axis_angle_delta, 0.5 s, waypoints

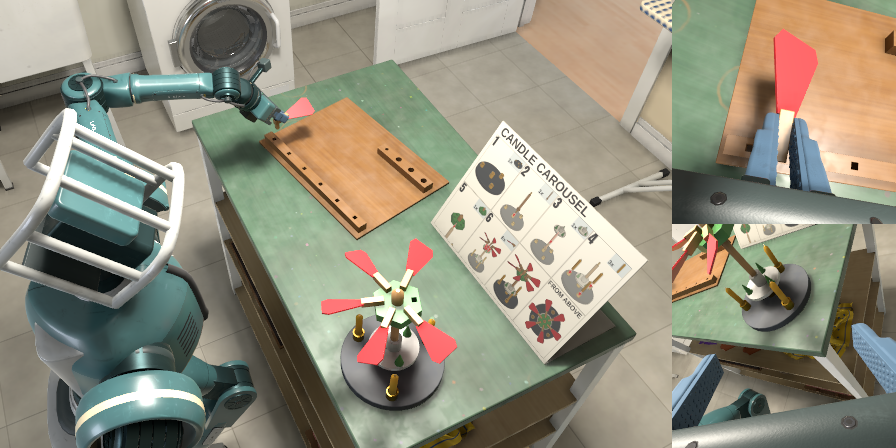R 318 -363 215, 57 65 -50, 58 -75 -31, 110. L 425 567 123, 60 23 -77, 35 -94 -1, 11. Base. Camera 224 -644 1180, 17 61 -77, 96 -27 0

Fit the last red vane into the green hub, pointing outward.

right position: 0.0 0.0 0.0
left position: 4.6 -17.0 7.4; rotation: 0.03 0.00 -1.00 7.2; gripper: 0.0
